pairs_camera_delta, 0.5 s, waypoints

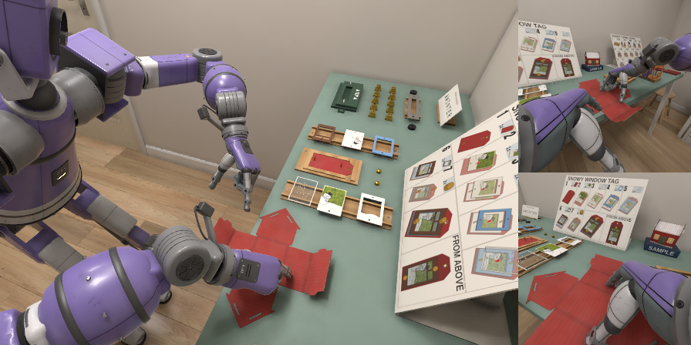R 10 197 617, 11 36 93, 97 17 -18, 64, tips 16 -8 123, 15 98 126, 6 43 75, -10 40 66. L -70 54 718, -36 91 19, -75 -40 53, 72, tips 15 12 123, 15 -106 123, 6 -44 74, -10 -40 66. Base. Camera 581, 0 -73 -69

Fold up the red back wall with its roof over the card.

R: position x=-39 y=+0 z=-10 rotation rx=+5.6 ry=-6.9 rz=-12.3 grip=+7 thumb thumb_x=+0 thumb_y=-3 thumb_z=+0 index index_x=+0 index_y=+7 index_z=-2 middle middle_x=+0 middle_y=+0 middle_z=+0 ring ring_x=+0 ring_y=+0 ring_z=+0 | L: position x=+50 y=+35 z=-5 rotation rx=+5.6 ry=+1.0 rz=-9.9 grip=+1 thumb thumb_x=+0 thumb_y=+0 thumb_z=+0 index index_x=+0 index_y=+0 index_z=+0 middle middle_x=+0 middle_y=+0 middle_z=+0 ring ring_x=+0 ring_y=+0 ring_z=+0 | base forward=+0 left=+0 turn_left=+0.0
